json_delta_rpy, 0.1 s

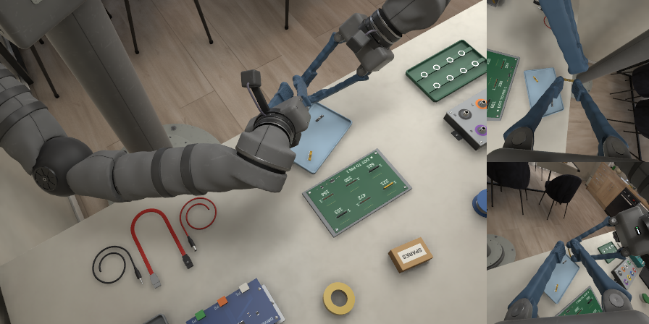R 547 102 172, -34 81 -47, 60 57 56, 12. L 563 139 138, -44 -55 -71, -89 37 26, 19. Camera 811 -296 811, -34 31 -89, 78 61 -9

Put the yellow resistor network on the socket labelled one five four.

{"right": {"position": {"x": -0.4, "y": 1.6, "z": -1.8}, "rotation": {"roll": 0.7, "pitch": -0.8, "yaw": 1.5}}, "left": {"position": {"x": -0.3, "y": 0.4, "z": 0.4}, "rotation": {"roll": -2.3, "pitch": -1.0, "yaw": -2.0}, "grip": 0.08}}
